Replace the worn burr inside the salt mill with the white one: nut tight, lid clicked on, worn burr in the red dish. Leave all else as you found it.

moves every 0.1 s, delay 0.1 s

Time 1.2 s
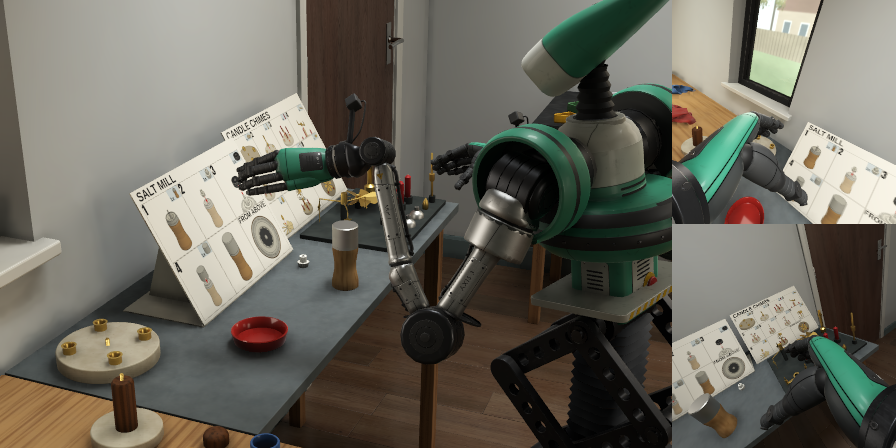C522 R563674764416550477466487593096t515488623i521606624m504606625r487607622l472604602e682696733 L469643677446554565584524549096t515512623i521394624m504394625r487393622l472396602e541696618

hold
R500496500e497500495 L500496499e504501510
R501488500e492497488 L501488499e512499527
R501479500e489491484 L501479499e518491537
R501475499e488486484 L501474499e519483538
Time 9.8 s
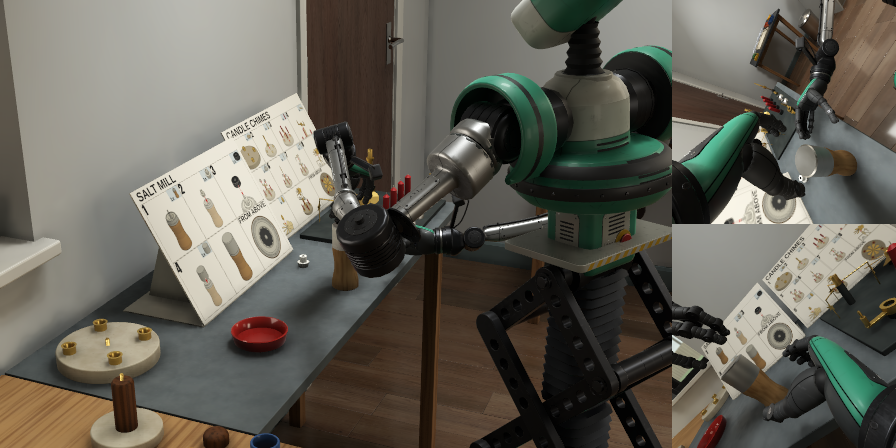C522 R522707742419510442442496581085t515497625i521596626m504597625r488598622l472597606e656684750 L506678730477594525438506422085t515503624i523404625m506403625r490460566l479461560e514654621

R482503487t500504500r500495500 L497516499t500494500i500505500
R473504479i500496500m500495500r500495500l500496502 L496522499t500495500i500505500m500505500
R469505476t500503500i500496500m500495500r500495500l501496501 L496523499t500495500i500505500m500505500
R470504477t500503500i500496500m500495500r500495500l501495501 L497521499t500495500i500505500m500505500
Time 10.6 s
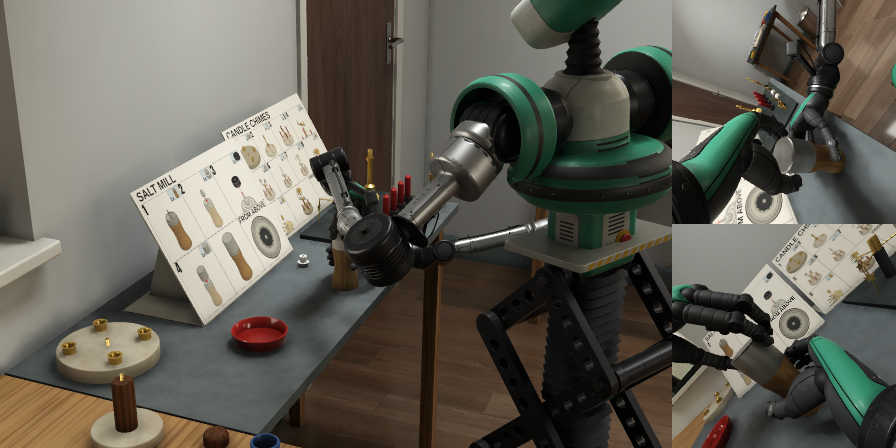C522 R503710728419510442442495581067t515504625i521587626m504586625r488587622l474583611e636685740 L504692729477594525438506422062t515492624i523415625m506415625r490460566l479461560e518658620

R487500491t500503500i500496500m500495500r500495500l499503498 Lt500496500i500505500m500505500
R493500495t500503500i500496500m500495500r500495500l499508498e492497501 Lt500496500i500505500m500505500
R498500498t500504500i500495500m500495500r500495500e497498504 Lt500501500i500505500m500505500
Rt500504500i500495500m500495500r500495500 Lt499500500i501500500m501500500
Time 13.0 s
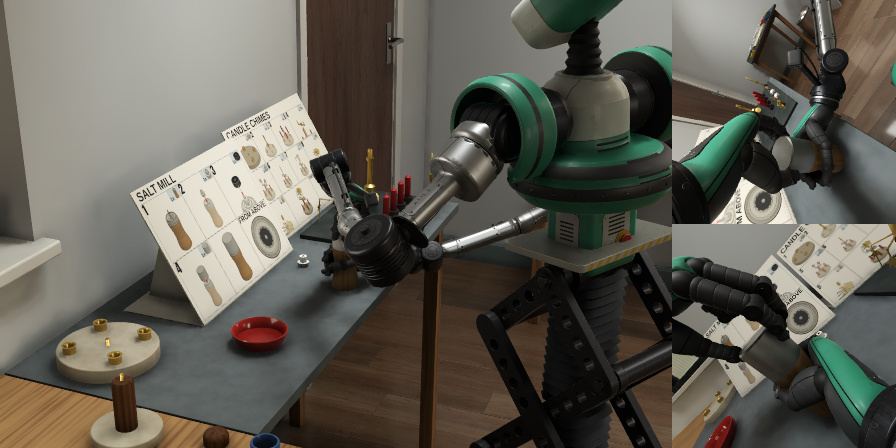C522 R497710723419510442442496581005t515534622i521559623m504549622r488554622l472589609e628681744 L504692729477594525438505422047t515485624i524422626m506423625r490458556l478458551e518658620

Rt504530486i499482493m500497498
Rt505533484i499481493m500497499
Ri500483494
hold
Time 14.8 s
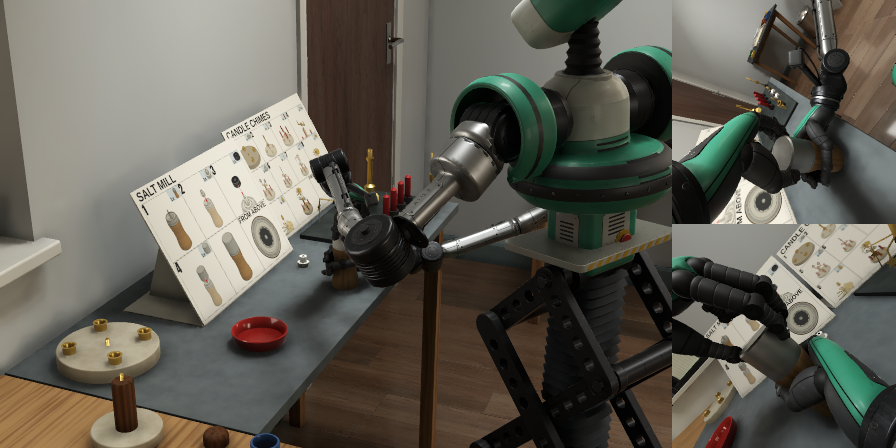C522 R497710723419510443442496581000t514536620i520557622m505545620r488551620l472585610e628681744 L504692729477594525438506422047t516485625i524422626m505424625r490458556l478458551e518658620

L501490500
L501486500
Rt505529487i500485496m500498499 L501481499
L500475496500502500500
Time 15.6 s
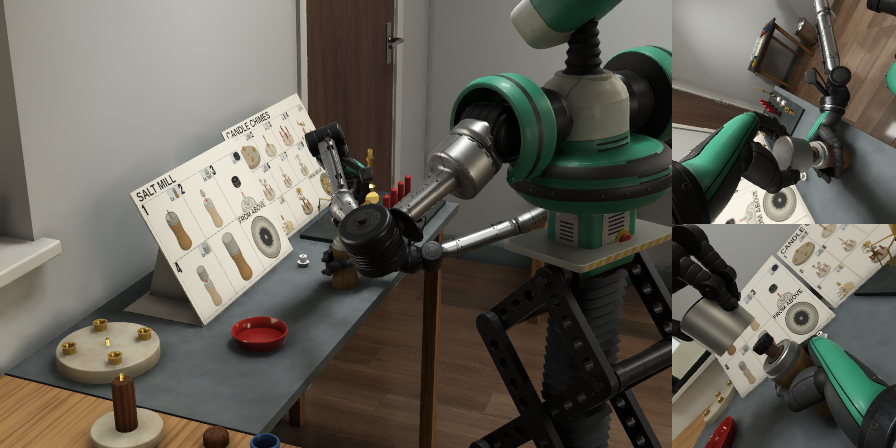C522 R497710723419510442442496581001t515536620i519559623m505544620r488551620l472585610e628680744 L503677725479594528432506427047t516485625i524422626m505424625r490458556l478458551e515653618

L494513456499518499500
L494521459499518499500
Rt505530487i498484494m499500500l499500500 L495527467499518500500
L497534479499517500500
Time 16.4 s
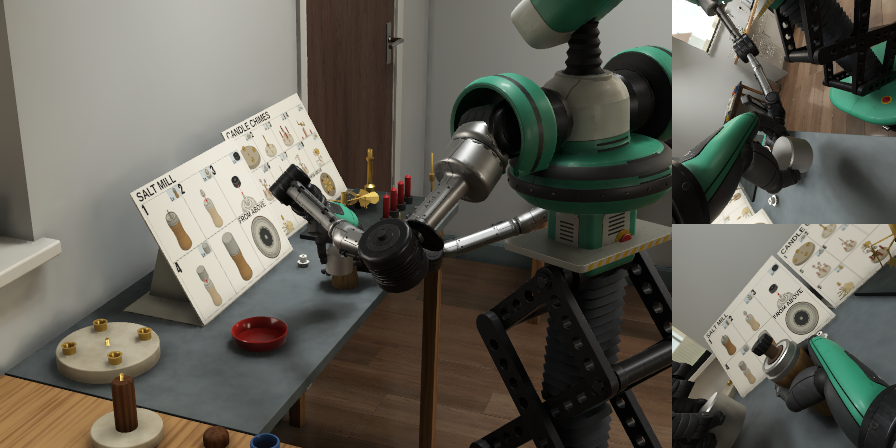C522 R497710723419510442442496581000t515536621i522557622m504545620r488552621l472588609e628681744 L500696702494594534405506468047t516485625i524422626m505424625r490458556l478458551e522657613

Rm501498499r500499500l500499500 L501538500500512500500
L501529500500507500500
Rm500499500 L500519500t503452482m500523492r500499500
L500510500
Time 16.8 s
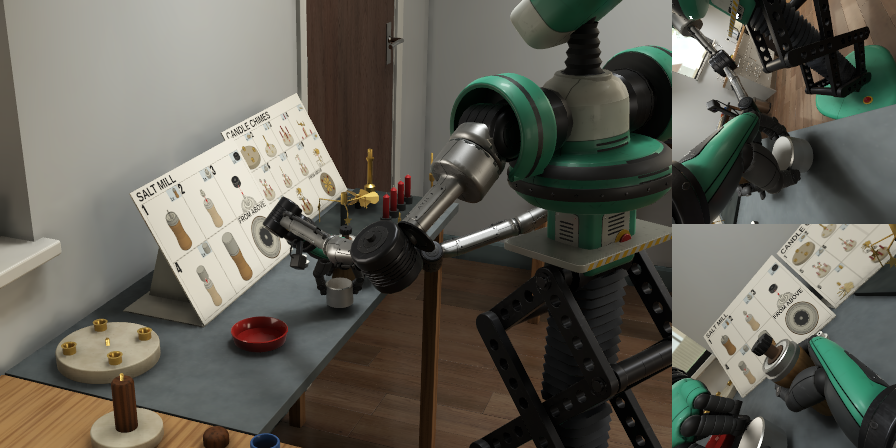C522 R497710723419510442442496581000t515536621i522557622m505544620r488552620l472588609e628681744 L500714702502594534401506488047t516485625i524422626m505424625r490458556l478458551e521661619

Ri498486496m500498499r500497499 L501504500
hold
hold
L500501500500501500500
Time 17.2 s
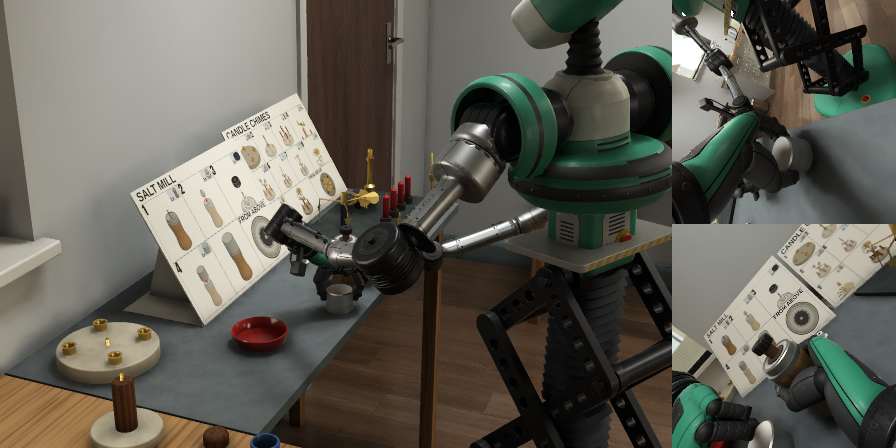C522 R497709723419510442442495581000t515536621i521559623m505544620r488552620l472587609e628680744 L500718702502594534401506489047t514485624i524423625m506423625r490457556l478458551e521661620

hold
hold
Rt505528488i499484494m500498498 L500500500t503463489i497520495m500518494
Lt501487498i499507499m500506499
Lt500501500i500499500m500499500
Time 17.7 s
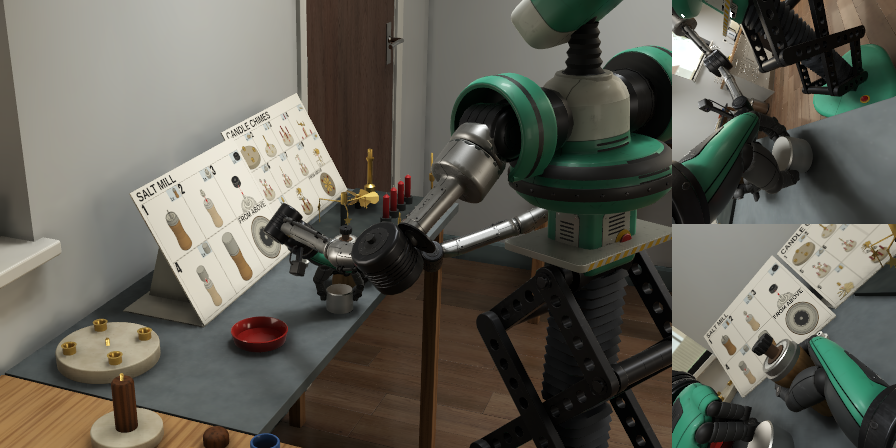C522 R497709723419510442442495581000t515536621i521558623m505544619r488552620l472587609e628680744 L500718702502594534401506490047t514485624i524422625m506423625r490457556l478458551e521661620

Rt505529488i500484495m500496497r501496498l500497501 Lt500501500i501499500m500499500
L500499500t500501500i500498500m500499500
Ri499485495l501499500 L500498500t500501500i500498500m500498500
Rt504530487i498484494m499501501l501501500 L500492500t500505500i500495500m500495500r500501501l500501501
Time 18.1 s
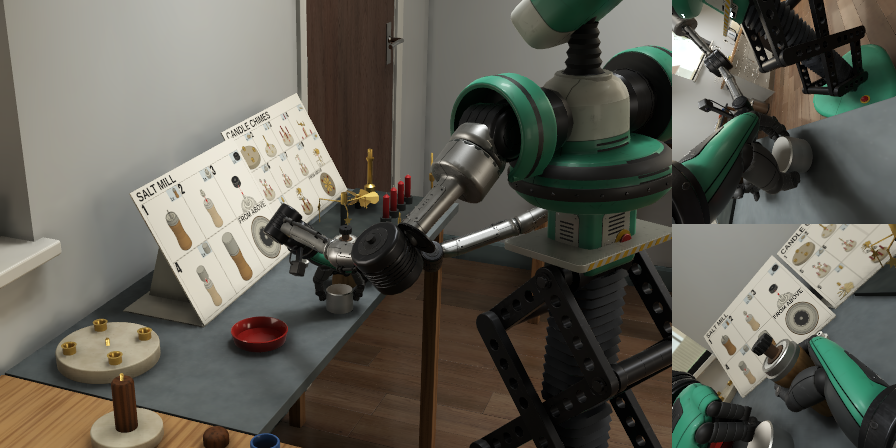C522 R497710723419510442442496581000t515535621i522558623m506543618r488551619l472586610e628681744 L500718702502594534401506489053t514488624i524420625m506421626r490457556l478458551e521661620

L500483500499499500500t501509500i500490500m500490500r500500503l500501504
L501474500498496500500m500491500r500501504l500501503
Ri499485495r500498499l500501500 L501468500497493500500t501503500i500496500m500496500l501502503
L501464500496489499500i500501500r500503504l501502503
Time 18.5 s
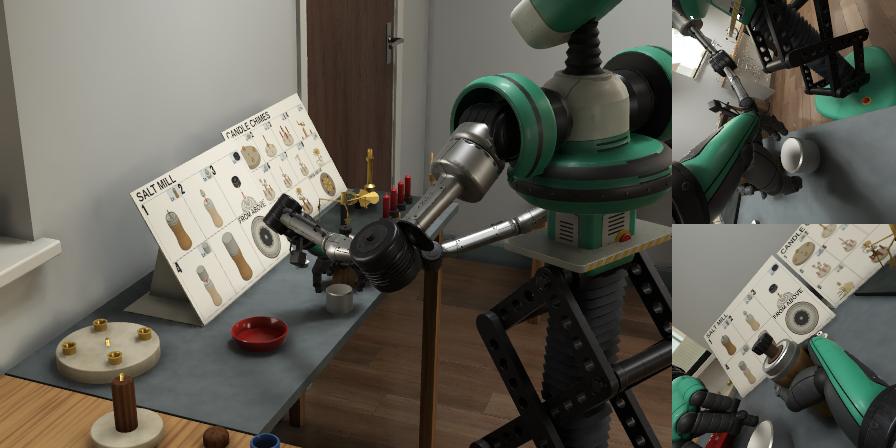C522 R497710723419510442442496581000t515536621i521557622m505544619r488550619l473588610e628681744 L500711702501594533401506487069t515496624i524411626m506412626r490458559l478460554e520659618

L501462500494486499500t500499500r500502504l501501503
Rr500499500l501500500 L501461500493485499500
L500461501494484498500r500500502l500500502
L500463503494484498500r500500502
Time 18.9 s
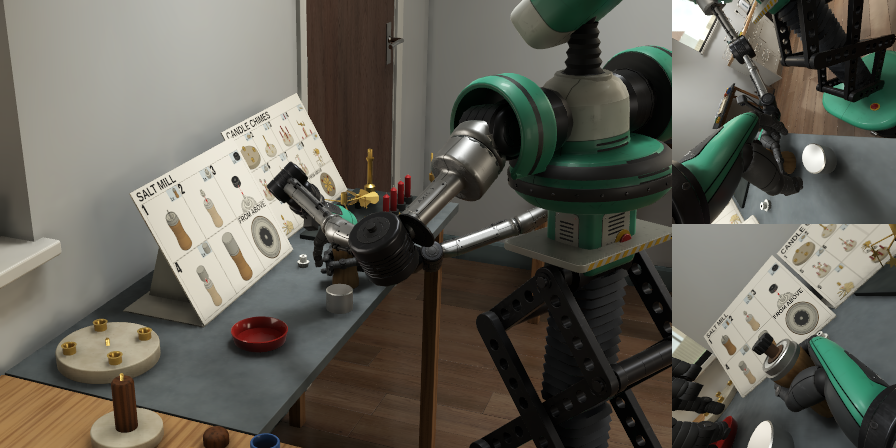C522 R497710723419510442442496581000t515536621i520558623m505544619r488550619l472590609e628680744 L500695702496597525405505468069t515495624i524412626m506411626r490460564l479461558e519654614

L501466506493484499500
L503475516493484498500
L504484526494484497500
Rt504529488i500485495l500501500 L505491534495484497500
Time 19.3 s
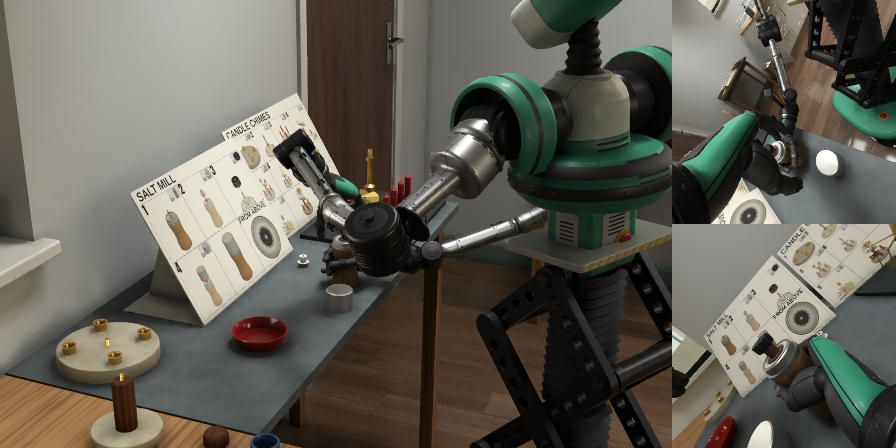C522 R497709723419510442442495581000t515536621i520558623m505544619r488551619l473591609e628680744 L501681705494599514416503446069t515495624i524412626m506411626r490460566l479462559e516650615

L506496538495484497500
L505502538495484496500
L504507535496485496500
L504512527497487497500
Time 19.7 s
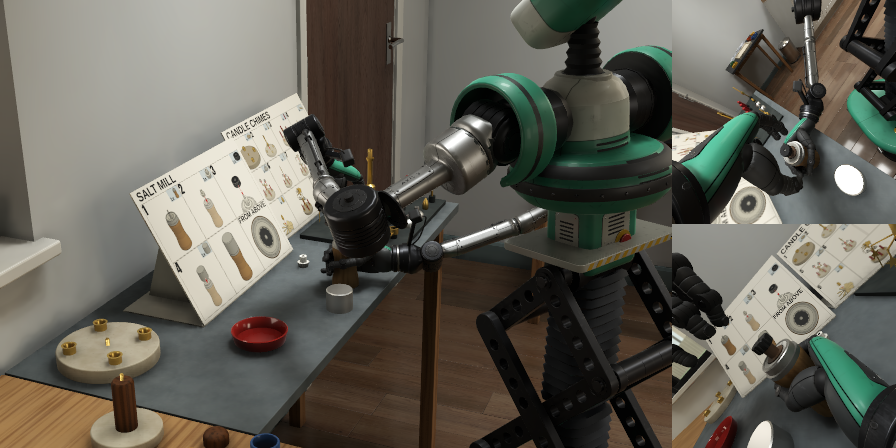C522 R497710723419510442442496581000t515536621i521557623m505544619r488551619l472591608e628681744 L503679720496600504432500427069t515495624i524412626m506411626r490460566l479462559e508646624

L503514519498490498500
L502510510499494499500
hold
Ri499486496
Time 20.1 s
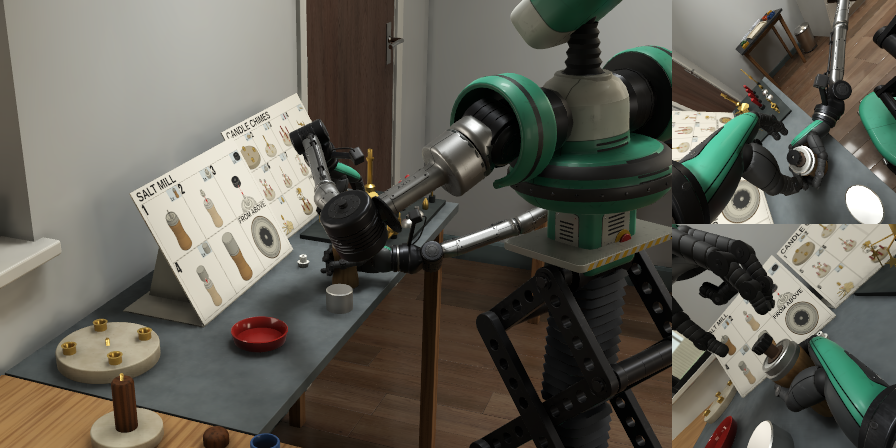C522 R497710723419510442442496581000t515536621i521557623m505544619r488551619l472591608e628681744 L504684728500600499443499418069t515495624i524412626m506411626r490460566l479462559e507651631

hold
hold
L500503500t500495500i500505500m500505500
L499506501
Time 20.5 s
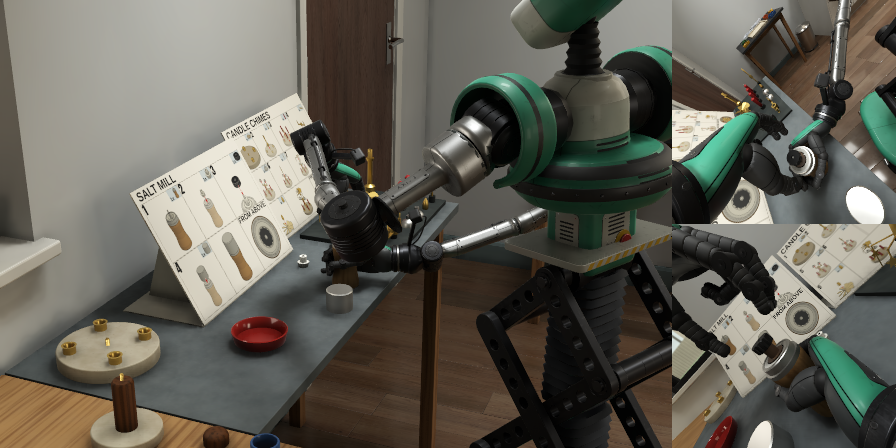C522 R497710723419510442442496581001t515536621i521559623m505544619r488551619l472591608e628681744 L504684728500600500444500417069t515495624i524412626m506411626r490460566l479462559e507651631

L499508501t500495500i500505500m500505500
L499507501t500496500i500505500m501505500
L500506501t500496500i500505500m501505500
L500506501t500496500i500505500m500506500
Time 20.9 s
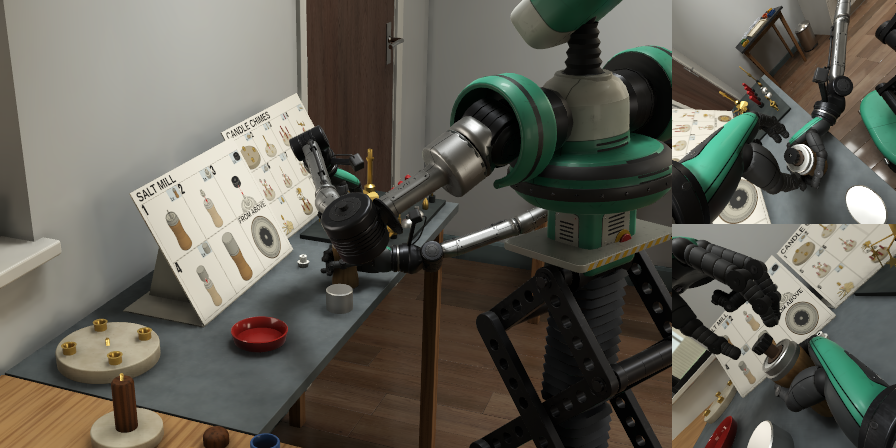C522 R497710723419510442442496581001t515536621i521559623m505544619r488551619l472591608e628681744 L503688729500600500444500417055t515489624i524419626m506419626r490460566l479462559e508652631

Rt503529488r500499500l501501500 L500505500t500496500i500505500m500506500
L500505500t500496500i500505500m500506500
Rl500502499 L500504500t500496500i500505500m500506500
Rr500498499l500499500 L501503500t500496500i500506500m500506500
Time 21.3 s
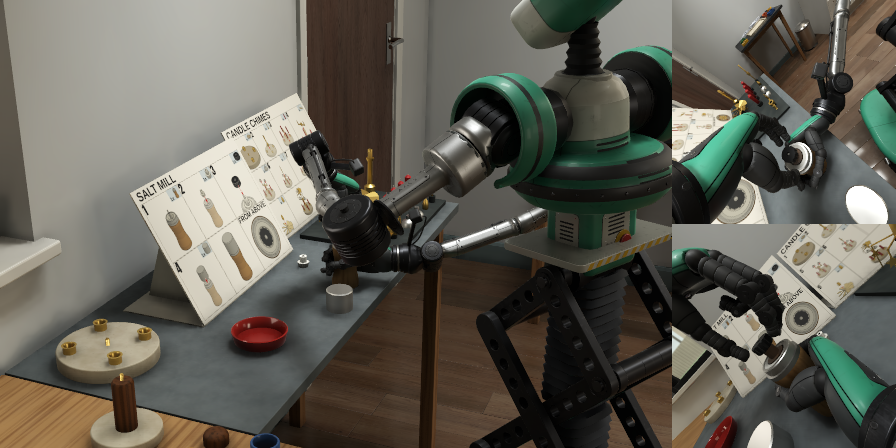C522 R497710723419510442442496581001t515536621i521559623m505544620r488552620l473592608e628681744 L503690729500600500444500417043t515484624i524426626m507426626r490460566l479462559e508653631

Lt500496500i500506500m500506500
Rt505530487i499483494r501495497l500493502 Lt500496500i500506500m500506500
L500500500500499500500t500495500i500506500m500506500
L500500500500498500500t500495500i500506500m500506500
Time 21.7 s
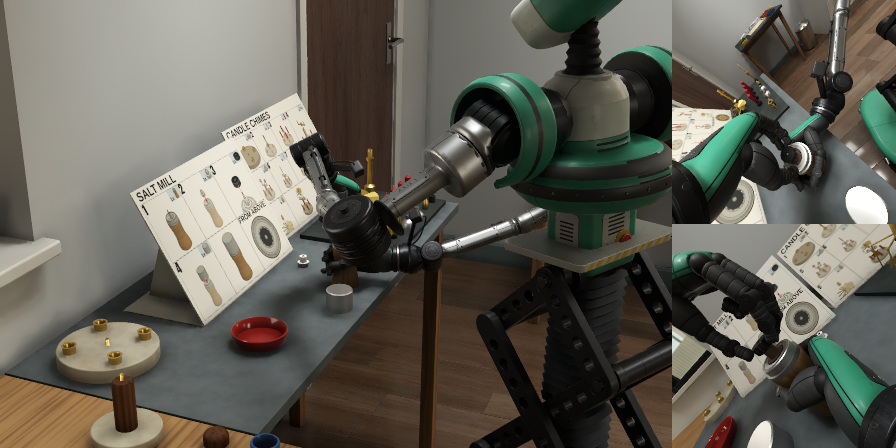C522 R497710723419510442442496581000t514536620i521558623m505544620r488550619l473588609e628681744 L503691729500600500444500417031t515479624i524433626m506434626r490460566l479462559e509654631

Rt505529488r500499499l500501500 L500500500500497500500t499495500i500506500m500506500
L501499500500496500500t499495500i500506500m500501499
L500500499500495500500t500495500i499500500
Rt505530487i500485495r499500500 L500500499500494500500t501494498i499504498m500505498l500499500
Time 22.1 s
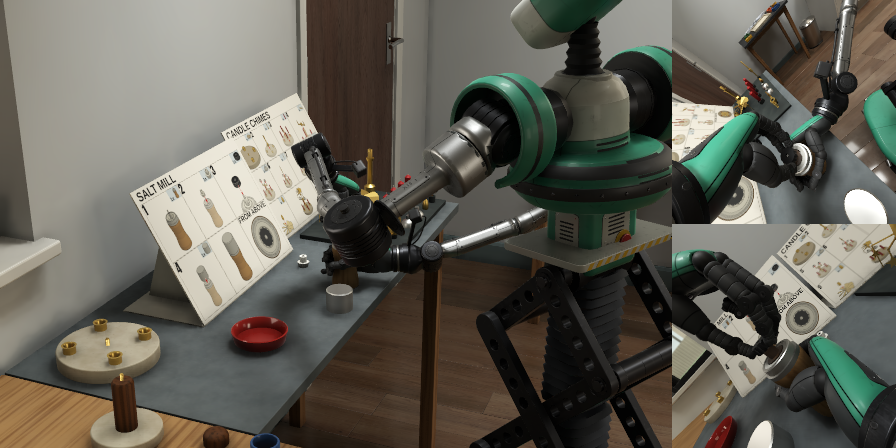C522 R497710723419510442442495581001t514536621i521558623m505544620r489550618l472589609e628681744 L504691729500600500448500415021t515474625i525438626m506438626r490460566l479462559e509653630

L500499500500491500500t502484495i498510496m499512496r500499498l500499498
L500499500500486500500t503479493i498514495m499514495r500500497l501500497
Rr500499500l501500500 L500500499500471500500t503478493r500500497l501499497
L500500499500457500500t503478493r500500497l501499498
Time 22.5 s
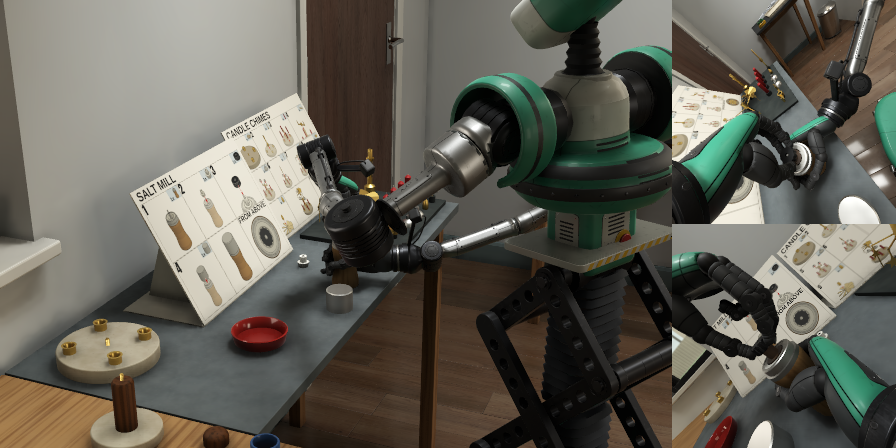C522 R497710723419510442442496581000t515536621i522558623m505544620r488551618l472589609e628680744 L503691729500600499465499406018t515472624i524439625m506440625r490460563l479461557e509652627

L501499499500451500500t503475491i497514495m500513494r500500497l500500498
L501499500500450500500t503472490i497515495m499514494r500500497l500500498e510512496
L500499500500449500500t504471489i496516494m499515493r500500497l500500498
Rl501500500 L499499500500449500500r500499497l500499498
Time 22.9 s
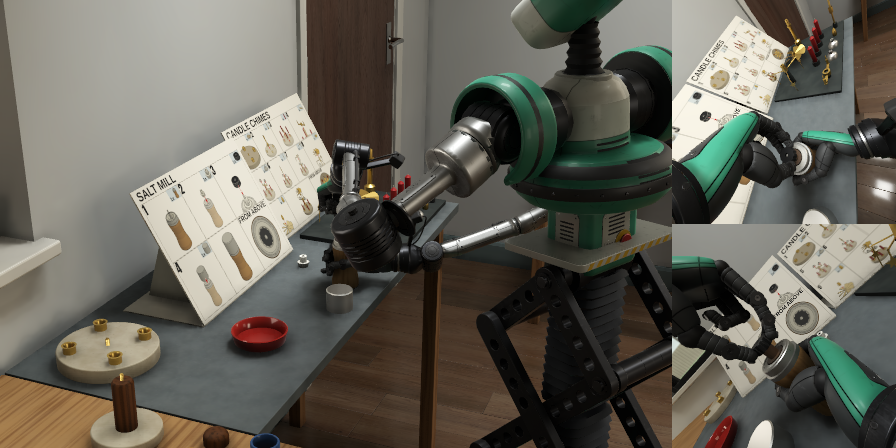C522 R497710723419510443442495581000t515536621i522558623m505544620r488551619l473590609e628680744 L504691729501600500534500406017t514472624i525440625m506440625r491460560l479460554e512651621

L499499500500449500500l500499498
L500499500499449500500
L500498500499449500500r499499499l500499499
L501498500499452500500
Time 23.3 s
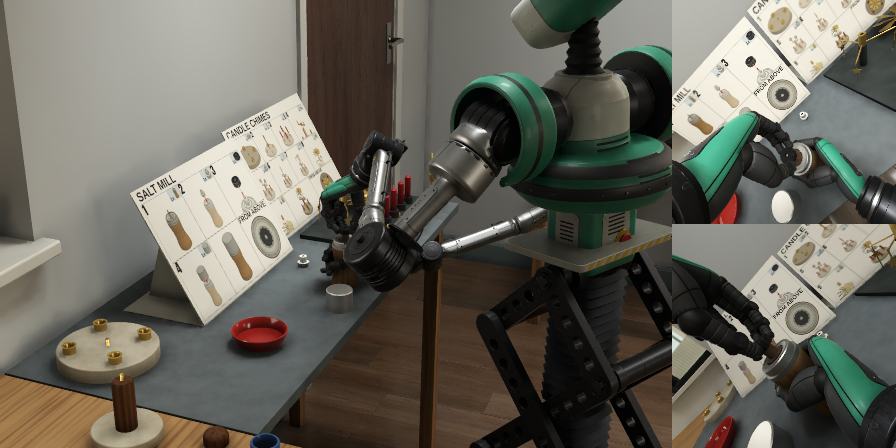C522 R497709723419510443442495581000t515536621i522558623m505544620r488551619l473592608e628680744 L503691729501600501589499454017t515472624i524440625m506441625r491459557l478459552e518666633

Rt505529488r501500500l501500500 L502499501499466500500
L505497507500483501500t503471489r500499499l500500499e488494524
L505497506499491501500e452454511
Rr500499500l500503499 L500500498498489500500e449443505
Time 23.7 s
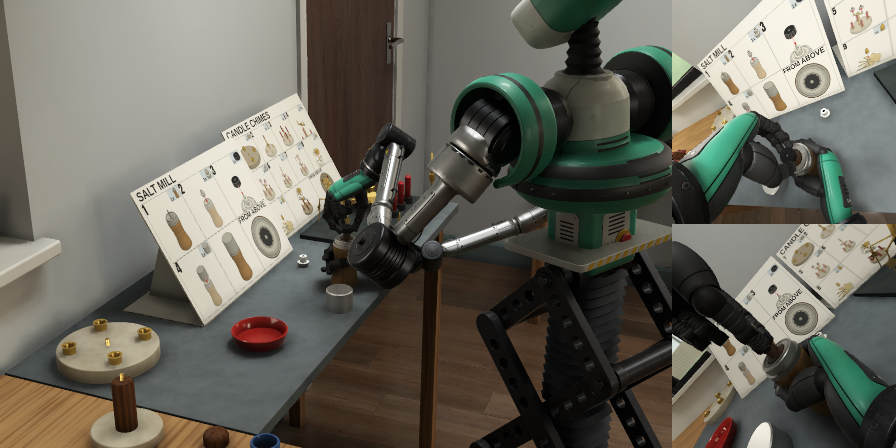C522 R497709724419510443442496581000t516536621i522558623m505544620r489553619l473592608e628680744 L505691730500600502600501495017t514472624i523440625m506440625r490458556l478458551e520672648

Ri498486496m500497498l500502499 L497500495498488498500e470459506
Rl501502499 L500499498499490498500e481471510
Rt504529487i498484494m500496496r500496498l499499501 L501499500500490499500e483471512
Rm500496497l499492503 L501499500500490500500e485472512
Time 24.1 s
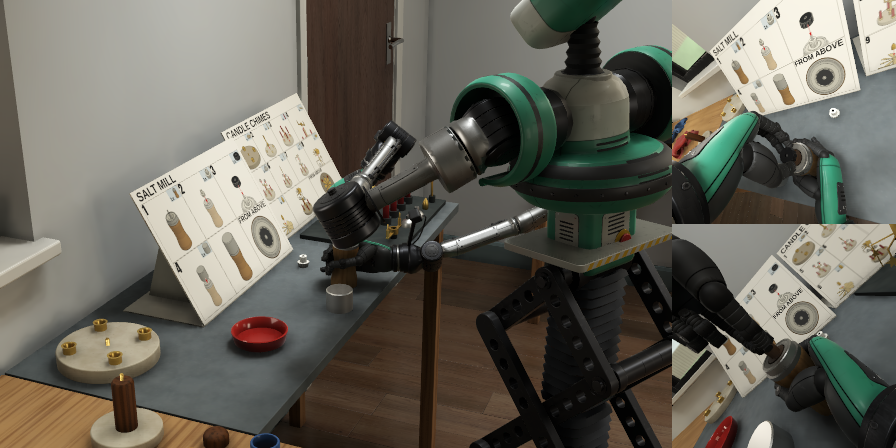C522 R497710723419510442442496581000t516536621i522559624m505543619r488553620l473594607e628680744 L504691729500600500600500510017t514472624i523440625m506440625r490458556l478458551e505654651

Rl499499501 L500499500499490499500e489475512
Ri499486495m499501502l501501500 L500500500499488499500e490474515
L501500500499481499500e489467521
Rt503529488i499487496m499497498r500499500 L500500500499479500500e492469523
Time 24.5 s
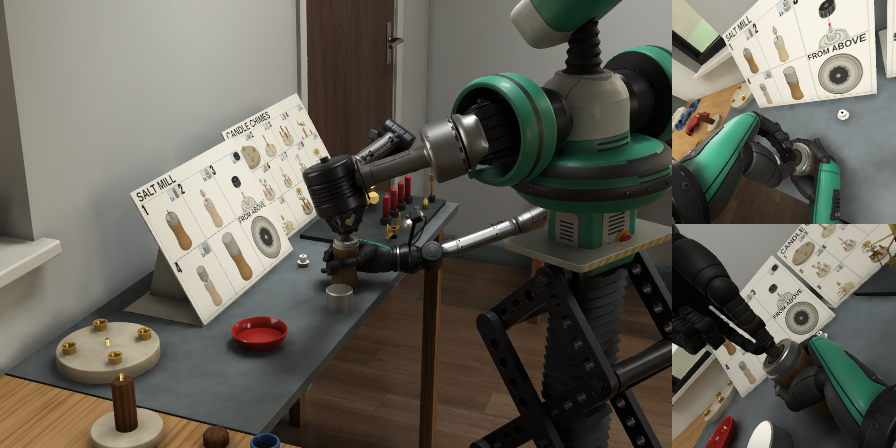C522 R497710723419510442442496581000t516536620i521557622m505544619r488552619l473592608e628680744 L503691729500600500596500529017t514472624i523440625m506440625r490458556l478458551e499642656

Rl501499500 L500499500500486500500
Rt504529487i499486496m501495496l500494502
hold
Rt504529488m501497498l500498501
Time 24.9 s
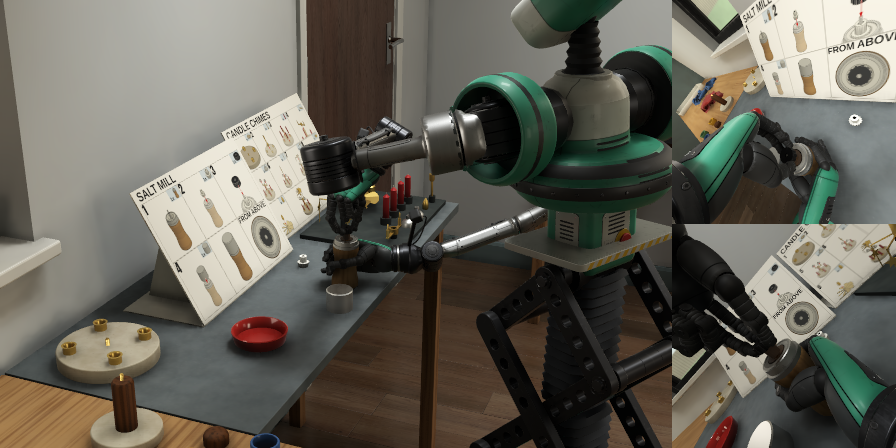C522 R497710723419510442442496581000t515536620i521558623m504542618r488552619l473589609e628680744 L503691729500600501589500545017t514472624i523440625m506440625r490458556l478458551e497635662

Lt503480494i498511496m500510496e499496502
Rl501501499 L501499500499501500500t501495499i500503499m500502499
L501500500499503500500t500501500i500499500m500499500e498493500
Rt503529487i500483494l501501500 L500500500500506500500t500501500i500499500m500499500e498492498
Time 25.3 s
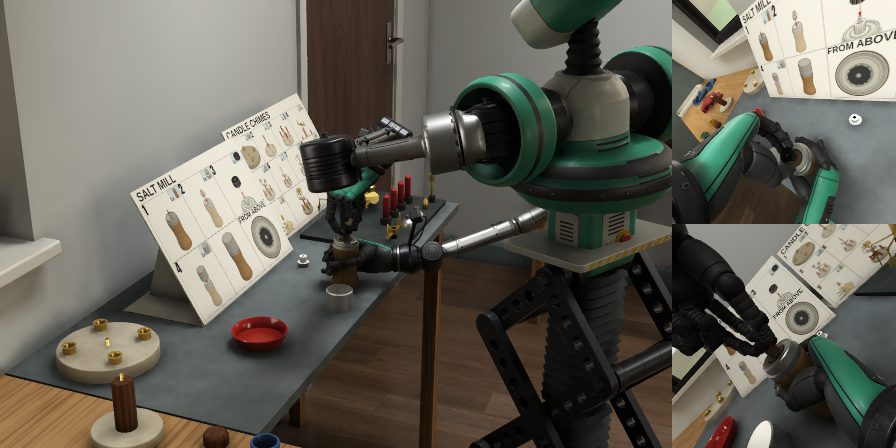C522 R497709723419510442442495581000t516536621i520559623m504542618r488552619l473590609e628680744 L503691729500600500590500544019t515473624i524438626m506439626r490458556l478458551e497634662

L500500499500514500500t499502500i499499500m500499500
Ri499486496m501497498 L501500500500530500500t500502500i499498500m500498500
L501499500501545500500t500506499i499492499m500491499r500501502l500501501e498486463
L501499499501551500500t500505500i500493500m500490499r500503503l501502505
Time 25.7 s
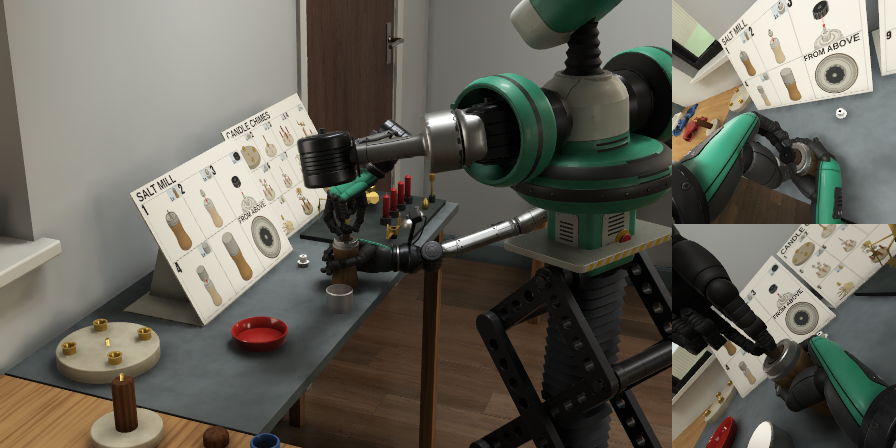C522 R497709724419510442442496581000t515536620i521559623m504542618r488552619l473591608e628681744 L503691729500600500599500513025t514475624i523436626m506436626r490458556l478458551e496630658

Rt503528488i499484495r500499500l500499500 L501499499500552500500t500501500m500493499r500501506l501501504
L501499500500552500500m501499500r500501504l501502504
L500499500501552500500l500501504
Rt504529487m501495495r500498499l500495501 L500499499501551500500r500500502l500500504
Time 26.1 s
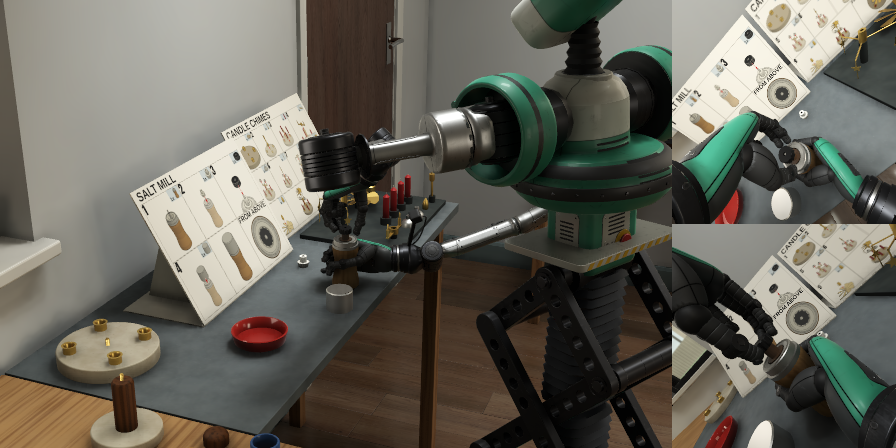C522 R497709723419510442442495581000t515536620i519559623m504542618r488552619l473590608e628680744 L504691729500600499580499441034t514478624i523429626m506428625r490460562l479461556e497625638

L501500499501549500500r500500502
L500500500501545499500r500500502
Rt503528488m500496497r500500501 L499499500501541499500r500500502
L499499500501538499500r500500502
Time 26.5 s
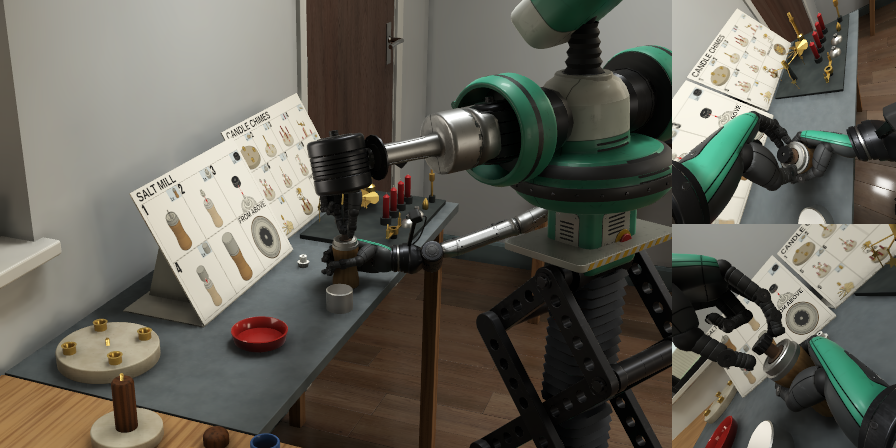C522 R497709723419510442442495581000t515536620i519559623m505542617r488551619l472586609e628680744 L504691729500600498523498403033t515477624i523429626m507429625r490460564l478461559e501622625

L499499500501538499500
Ri501484495m500496497r500498499l500501500 L499499500501538499500
Rt504529487i501483494m500502503r501496498l501501500 L500499501500541499500
Ri500484494m500498499r501497499 L500500501500545499500
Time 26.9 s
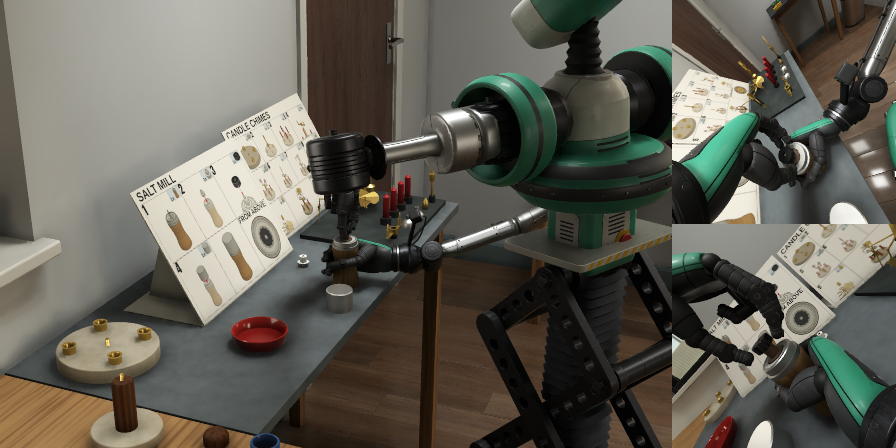C522 R497710723419510442442496581000t515536621i521559623m505542617r488552620l472587609e628680744 L503691728499600499468499405033t515477624i523429626m507429625r490460566l478461559e501622626

Ri499485495m500497498r500499500 L500499501501548499500e490505532
L500499500501551499500
L500499500500552500500
L500500500499552500500e493504549
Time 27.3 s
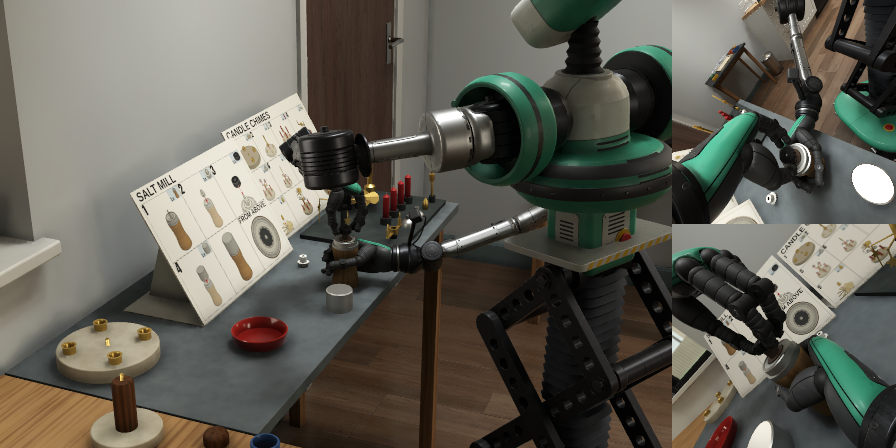C522 R497710723419510442442496581000t515536621i521558623m505543618r488552620l473587609e628680744 L503691729500600501413500450033t515477624i523429626m507429625r490460566l478461559e497624639

Ri499486496m500496497r500498499l499500500 L500500500499552500500
L500499500499552500500
L500499500499552501500e502498544
L500499500499553501500
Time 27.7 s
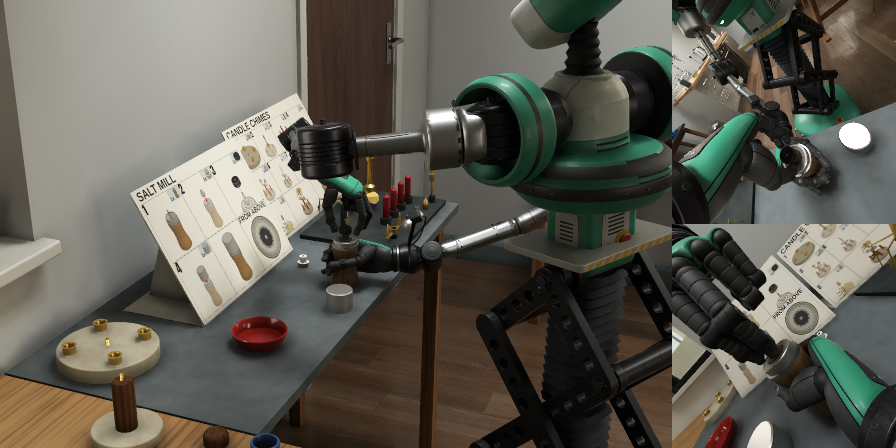C522 R497710723419510442442496581000t515536621i521559623m505542618r488552620l472588609e628681744 L504691729501600501403500524033t515477624i523429626m507429625r490460566l478461559e495626658

L499499500499547501500
L500500500499537501500e504496523
L500500499499525501500
hold
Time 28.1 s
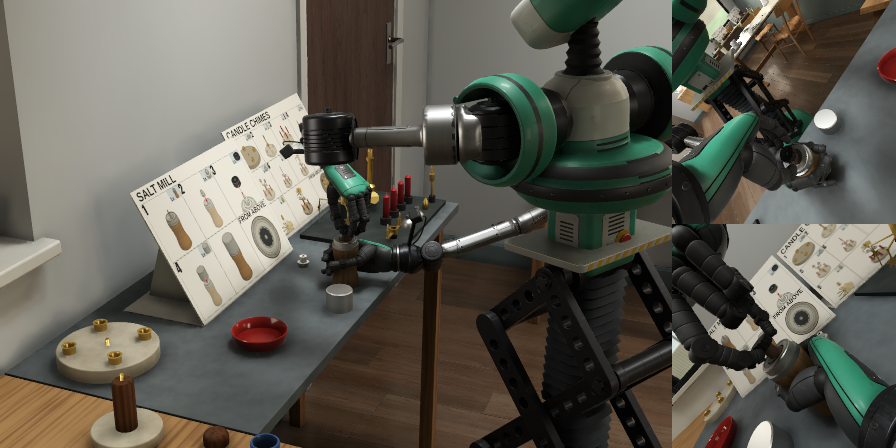C522 R497710723419510442442496581000t515536621i521559624m505542618r488552620l472588609e628681744 L504691729500600501436500577033t515477624i523429626m507429625r490460566l478461559e497625671

Rt504528488m500495496r500499500l501500500
hold
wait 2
L500499501t500496500i500506499m500505500
L500499501500499500500
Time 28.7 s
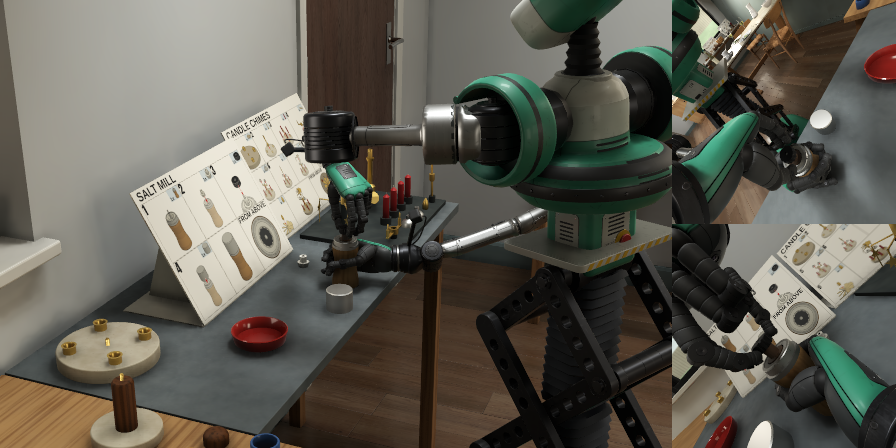C522 R497710723419510442442496581000t515536621i521559624m505542617r488552620l473588609e628681744 L504691729500600500440500580033t515477624i523429626m507429625r490460566l478461559e497624672

L500500501500497500500t500496500i500505500m500505500
L500500500500496500500t500497500i500504500m500505500
L500500500500495500500t500497500i500499500m500505500
L500500500500494500500t500497500m500505500
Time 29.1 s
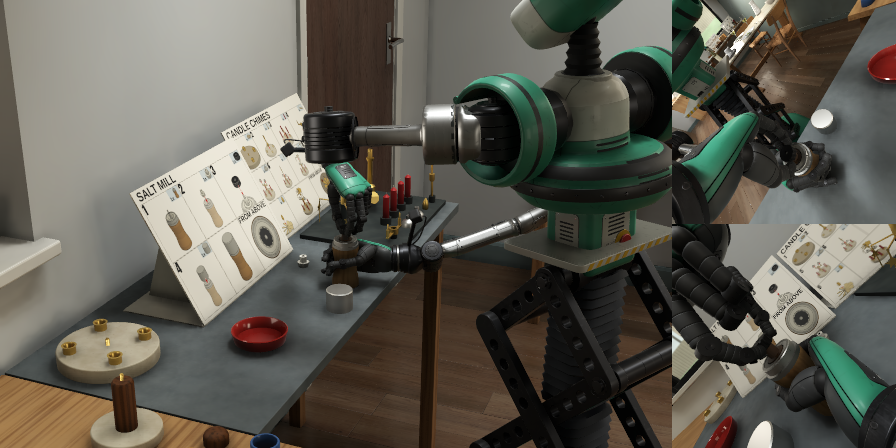C522 R497710723419510442442496581000t515536621i521559624m505542617r488552620l473588609e628681744 L503691729500600500437500578023t515473624i524435625m507436625r490460566l478461559e497624672

L500499500500491500500t501499500i500502500m500501500
L500499500500485500500t501493498i500506499m499504498r500499498l501500499
L500500499500469501500t501492498m499505497r500500497l501500497
Rm500494495r500499500 L500500499501454501500t502490497i499505498m499506497r500500497e495500469
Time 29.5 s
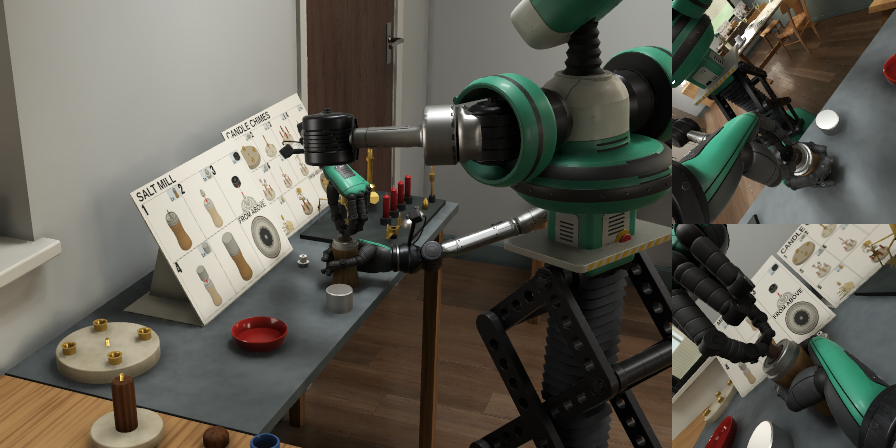C522 R497710723419510442442496581000t515536621i521559624m505542617r488552620l473588609e628681744 L503691729500600500426500567020t514472624i524436625m507437626r490460565l479461559e497625670

L501500498501446500500t502489497i499506498r500500497l501500497
Rl499501500 L501499499500444500500t502487497m500506498r500500497
Ri499484495 L501499499500444500500t502486496i499507498r500500497l500500498e500495452
L501499499501444500500t503485495m500506497r500500497l500500498
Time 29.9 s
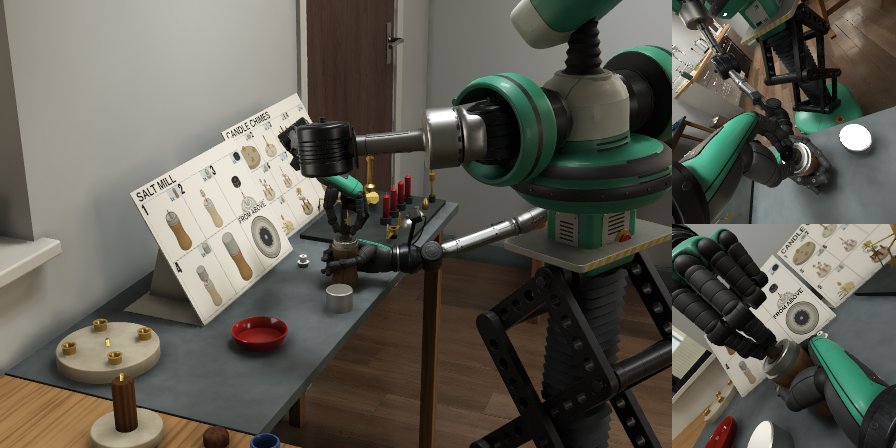C522 R497710723419510442442495581000t515536621i521559623m505542617r488553621l473589609e628680744 L503691729499600499400499500019t514471624i524437625m506438625r490460561l479460555e495625655

L502499499501444500500t503484495i499508498m500508497l500500498
L502499499501444500500r500499498l500499498
L502499499501449500500
L502499499501454500500
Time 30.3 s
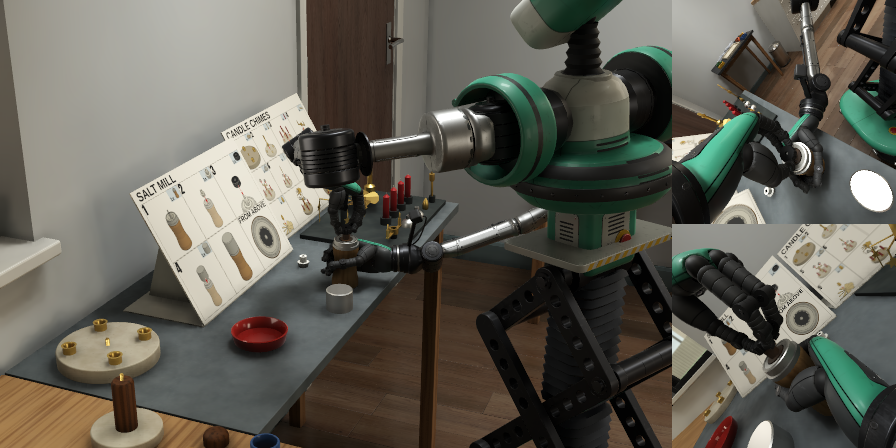C522 R497709723419510442442495581000t515536621i521559624m505542617r488553621l472590609e628681744 L503691729499600499432498426018t514471624i524437625m506439625r491460558l479460553e498623635

L502499500501457500500r499499499l500499499
L502500500500460500500
L502500500500461500500
Rt503527489i499485495r500497499l501500500 L502499500500461501500i498508498r500498499
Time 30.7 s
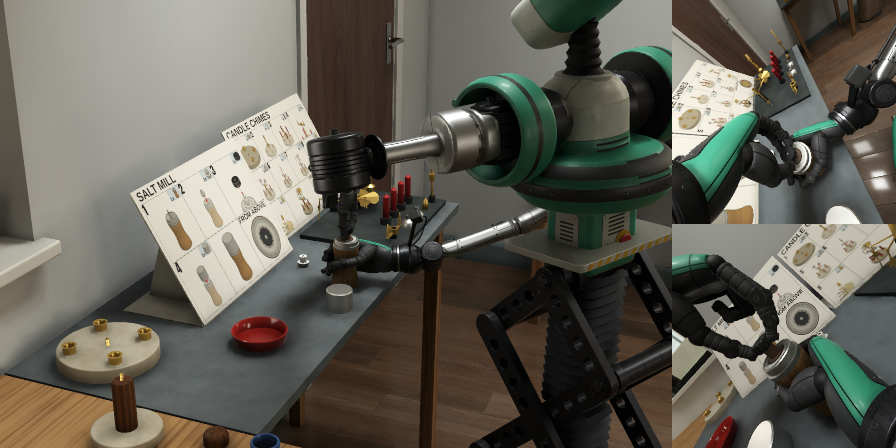C522 R497709723419510443442495581000t515536621i521559624m505542617r488553621l472590609e628681744 L503691729500600499490499401018t514471624i524437625m506439625r490459557l478459552e501621625

L502499500500460501500
L502499500500458501500e494500513
L502499501500453501500
L501498502500448501500
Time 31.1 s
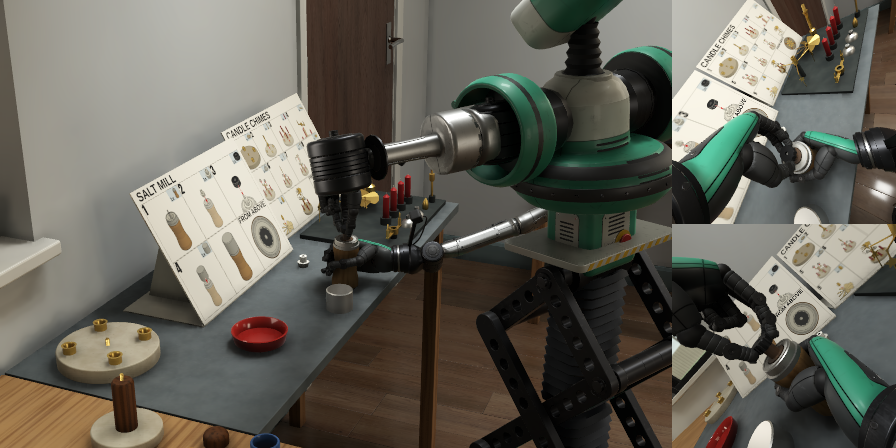C522 R497709723419509443442495581000t515536621i521559623m505542617r487553621l472590609e628681744 L503691729501600499547499412018t514471624i524437625m506439625r490457556l478458551e501622626

Rt503528489i499487496m500494495l501500500 L501499501500445500500
L501499501500444500500
L501499501499444501500
Rt503529487i499484495m500493494r501496498l500496501 L501499501498444501500e498512557
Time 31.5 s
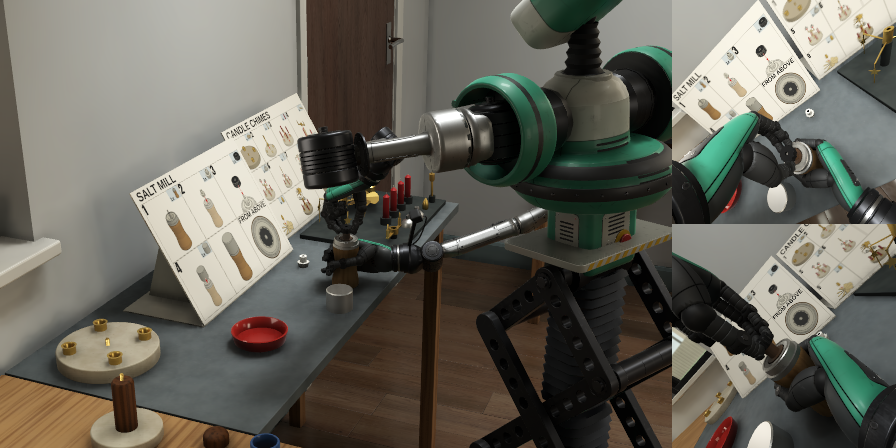C522 R497709724419510443442496581000t516536621i521559623m505541616r487552621l473590609e628681744 L503691729501600501596499472018t514471624i524437625m506439625r490457556l478459551e496626643

Ri499485495 L501499501498453500500
Rt502529488i499486496l501498500 L501498502499465500500
L501499501499480500500
Rt502528488r500499500 L501499500499492501500t504484495
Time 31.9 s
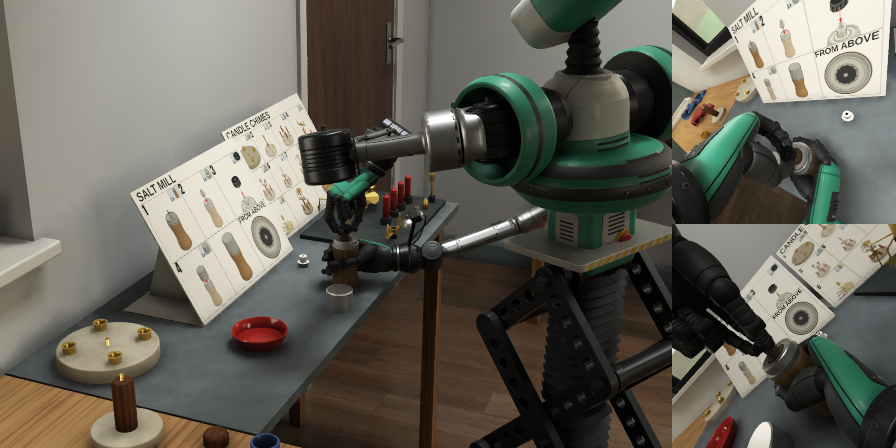C522 R497709724419510442442496581000t516536621i521559623m505540615r488551620l473587609e628680744 L503691729501600501592499539018t514471624i524437625m506439625r490457556l478458551e496630661

Ri499484495r500498499l500497501
L501499501500500500500
Lt503486496i499507498m500506497
Ri499485495r500499500l500501500 L500499501500503500500t501494499i500503499m500503499
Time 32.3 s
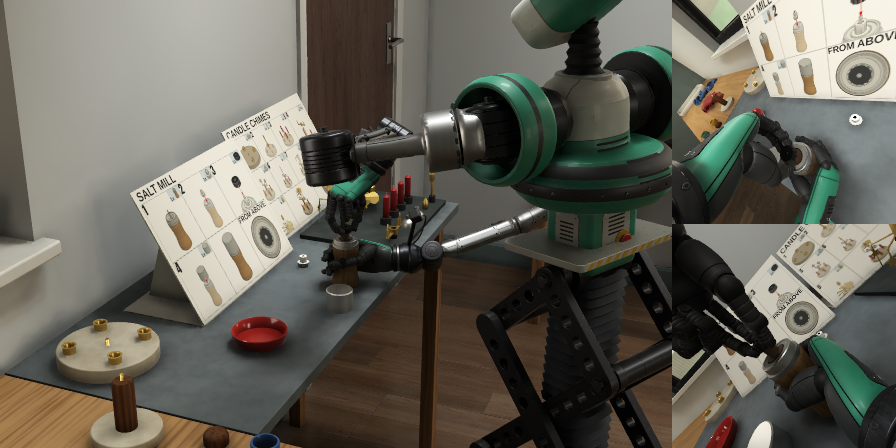C522 R497709724419510442442496581000t516536621i521560624m505540615r488551620l473585610e628680744 L504691729500600500589500545018t514471624i524437625m506439625r490457556l478459551e497631663

L500499501500508500500t500501500i500499500m500499500
L500499500500524500500t500501500
L501499500500541500500t500502500i500499500m500498500e496487468
L501499499500550500500t500502500i500498500m500498500
